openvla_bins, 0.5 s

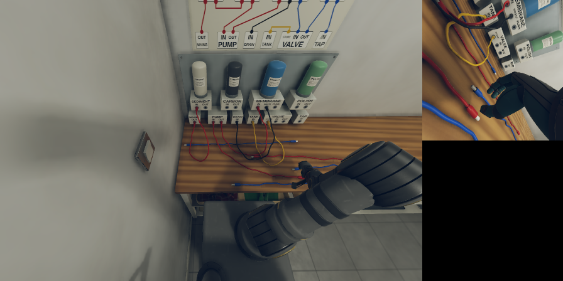R 463 159 714, 36 46 81, 12 -88 45, 26, tips 13 20 105, 20 59 105, 5 58 105. Base. Head 0 52. Camera 1539, 0 -61 -79

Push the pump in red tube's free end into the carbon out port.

137 136 130 129 127 118 82 128 128 128 128 128 128 128 128 128 128 128 128 128 128
